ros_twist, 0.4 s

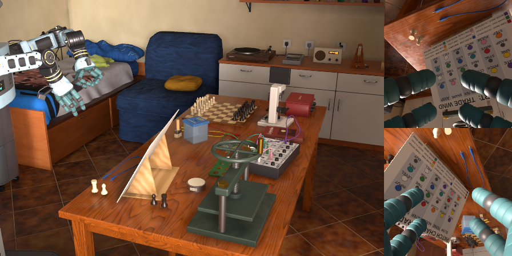R 438 -129 1147, 32 30 -90, -68 73 0, 47, tips 19 -32 131, 19 32 131, -19 32 131, -19 -32 131. L 438 142 1145, 32 -30 -90, 68 73 0, 20, tips 19 18 109, 19 -18 109, -19 -18 109, -19 18 109. Base. Camera 916 -1645 1650, -2 93 -36, 100 2 0

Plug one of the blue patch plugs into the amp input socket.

right_twist: {linear: {x: 0.000, y: 0.000, z: 0.000}, angular: {x: 0.00, y: 0.00, z: 0.00}}
right_gripper: {position: 0.048}
right_thumb: {thumb_x: 0.000, thumb_y: 0.000, thumb_z: 0.000}
right_index: {index_x: 0.000, index_y: 0.000, index_z: 0.000}
right_middle: {middle_x: 0.000, middle_y: 0.000, middle_z: 0.000}
right_ring: {ring_x: 0.000, ring_y: 0.000, ring_z: 0.000}
left_twist: {linear: {x: 0.000, y: 0.000, z: 0.000}, angular: {x: 0.00, y: 0.00, z: 0.00}}
left_gripper: {position: 0.020}
left_thumb: {thumb_x: 0.000, thumb_y: 0.000, thumb_z: 0.000}
left_index: {index_x: 0.000, index_y: 0.000, index_z: 0.000}
left_middle: {middle_x: 0.000, middle_y: 0.000, middle_z: 0.000}
left_ring: {ring_x: 0.000, ring_y: 0.000, ring_z: 0.000}
cmd_vel: {linear: {x: 0.017, y: 0.147}, angular: {z: -0.221}}
